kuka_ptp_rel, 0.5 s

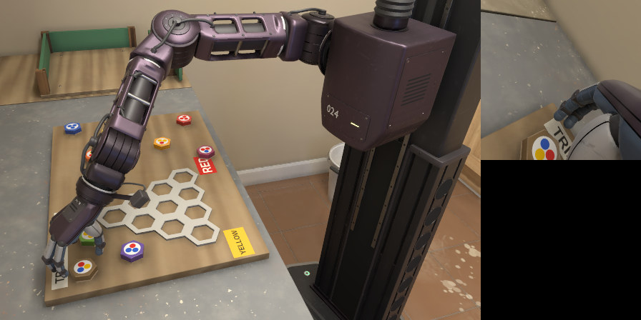R joints 97 19 -123 71 71 -39 61, 648 -60 56, 0 -1 -100, 99 16 0, 53, tips 12 7 104, 20 72 106, 5 72 105, -8 34 56, -18 33 50. Torso joints 612. Base. Camera 722 500 632, -47 -67 -57, -83 55 5

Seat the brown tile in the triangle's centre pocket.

PTP_REL {A1 -2.38, A2 -0.57, A3 -0.03, A4 -1.83, A5 -1.73, A6 1.01, A7 1.02}
GRIP(41.1)
SET_thumb({thumb_x -0.1, thumb_y 6.3, thumb_z 0.0})
SET_index({index_x 0.0, index_y -6.3, index_z 0.0})
SET_middle({middle_x 0.0, middle_y -6.9, middle_z 0.0})
